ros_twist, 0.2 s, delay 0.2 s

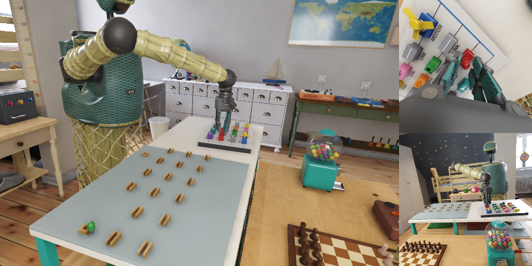R 719 152 86, 0 0 -100, -64 -76 0, 26. Base. Camera 1306 -755 441, -59 73 -34, 77 64 5

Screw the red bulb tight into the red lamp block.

twist: {linear: {x: -0.004, y: 0.000, z: 0.000}, angular: {x: 0.04, y: 0.02, z: 1.93}}
gripper: {position: 0.026}
cmd_vel: {linear: {x: 0.000, y: 0.000}, angular: {z: 0.00}}
